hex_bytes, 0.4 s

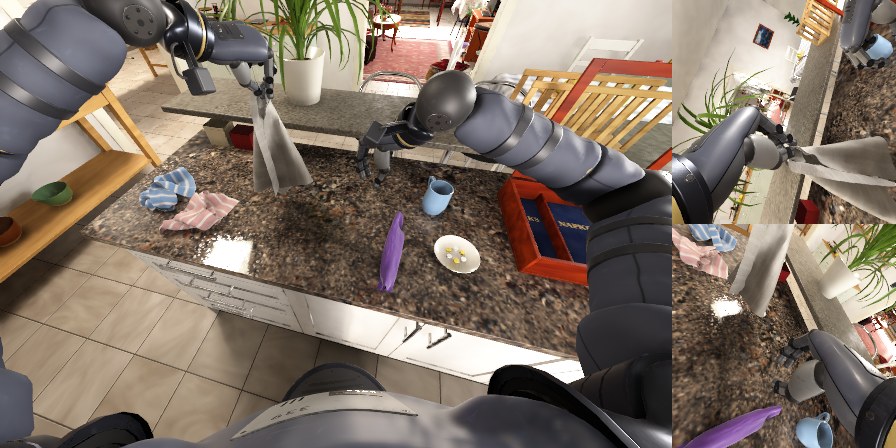R 79 331 396, 0 100 -1, -53 1 85, 24, tips 15 27 124, 23 67 125, 6 67 125, -10 40 66, -21 39 59. L -143 185 491, 0 85 53, -82 30 -48, 0, tips 17 -39 125, 27 -49 125, 6 -45 123, -10 -43 56, -22 -41 51. Base. Head -6 52. Camera 544, 0 78 62, 100 0 0

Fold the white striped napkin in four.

800800800800800800BE28008008008008008008008008008008008008008008008698A284F7B37CF769FFF800800800800800800800800800800800800800800800800800800800800
